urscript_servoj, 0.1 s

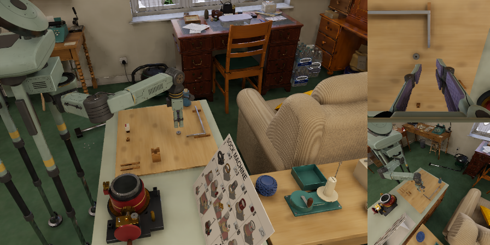R joints 62 106 -89 96 -74 90 35, 737 -116 129, 0 0 -100, -1 -100 0, 34. Torso joints 610. Base. Camera 618 -1242 942, 10 80 -59, 98 -17 -5
servoj([1.0847, 1.8465, -1.5482, 1.6741, -1.2923, 1.5622, 0.6060])
rq_move(183)
set_torso([0.610])
set_base([0.000, 0.000, 0.0000])

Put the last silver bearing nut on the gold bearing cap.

servoj([1.0776, 1.8409, -1.5556, 1.6812, -1.2985, 1.5538, 0.6179])
